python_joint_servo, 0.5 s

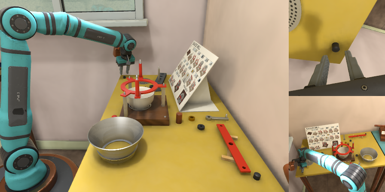R joints 14 9 101 23 66 -85, 754 -92 44, 17 33 -93, -88 47 0, 33. Base. Camera -187 -900 455, 74 51 -43, 56 -83 -2
arm.servo_j([0.248, 0.163, 1.756, 0.409, 1.157, -1.481])
arm.gripper.move(0.033)
base.move(0.000, 0.000, 0.000)

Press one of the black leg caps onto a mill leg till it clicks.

arm.servo_j([0.248, 0.176, 1.789, 0.423, 1.114, -1.503])
